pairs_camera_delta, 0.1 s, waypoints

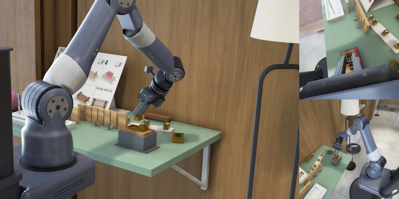R -40 45 1690, -53 66 53, 57 -19 80, 21. Base. Camera 580, 4 -97 -24

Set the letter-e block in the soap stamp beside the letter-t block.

position x=+0 y=+5 z=+1 rotation rx=-0.2 ry=-0.2 rz=-0.2 grip=-21 | base forward=+0 left=+0 turn_left=+0.0
